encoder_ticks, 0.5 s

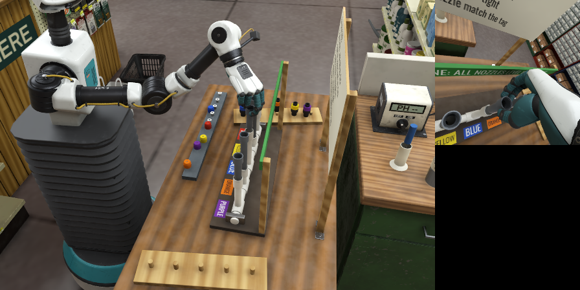R joints 83 -14 58 -37 -109 39, 662 -173 267, 0 0 -100, 70 -71 0, 19, tips 15 28 125, 23 63 125, 6 62 126, -10 43 56, -22 42 51. Torso joints 267. Base. Camera 710 -1073 906, -12 75 -65, 99 14 -3
2987,1884,2703,1631,810,2489,19,15,28,125,23,63,125,6,62,126,-10,43,56,-22,42,51,267,0,0,2048

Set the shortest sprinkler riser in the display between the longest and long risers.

2979,1882,2707,1630,812,2491,4,16,42,121,22,57,124,5,53,123,-10,43,56,-21,41,51,267,0,0,2048
